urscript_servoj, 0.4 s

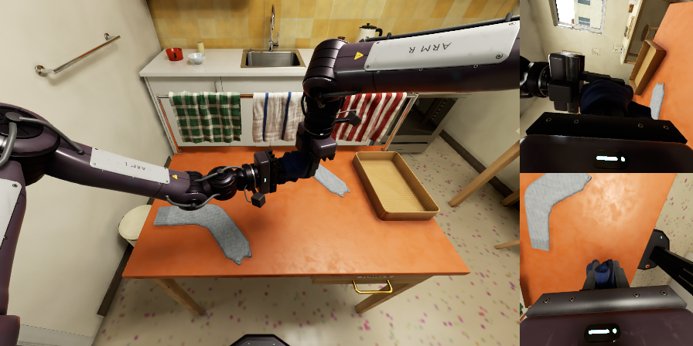R joints 129 20 -131 89 -65 36 -133, 538 -135 1108, 0 0 -100, -95 -31 0, 23. L joints 102 25 -140 101 46 0 -173, 529 -106 1129, 31 -95 0, -7 -2 -100, 8. Torso joints 793. Base. Head 0 46. Camera 138 0 1505, 69 0 -72, 0 -100 0
servoj([2.2520, 0.3409, -2.2842, 1.5610, -1.1293, 0.6347, -2.3238]) # right
rq_move(201) # right
servoj([1.7833, 0.4376, -2.4508, 1.7595, 0.8017, -0.0066, -3.0188]) # left
rq_move(235) # left
set_torso([0.793])
set_base([0.000, 0.000, 0.0000])
set_head([0.0000, 0.8004])

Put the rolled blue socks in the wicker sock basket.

servoj([2.2534, 0.3392, -2.2829, 1.5624, -1.1307, 0.6367, -2.3227]) # right
rq_move(209) # right
servoj([1.7874, 0.4466, -2.4555, 1.7696, 0.8042, -0.0030, -3.0258]) # left
rq_move(233) # left
set_base([0.000, 0.000, -0.0005])
